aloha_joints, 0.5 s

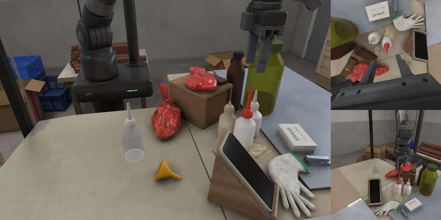R joints -34 36 12 73 -8 73 143, 550 440 255, -1 -1 -100, 99 -11 -1, 57. Camera 1052 156 435, -86 11 -49, 14 99 -3
[-0.590, 0.632, 0.217, 1.270, -0.137, 1.270, 2.494, 0.51]

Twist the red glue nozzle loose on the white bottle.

[-0.597, 0.676, 0.204, 1.321, -0.141, 1.170, 2.498, 0.42]
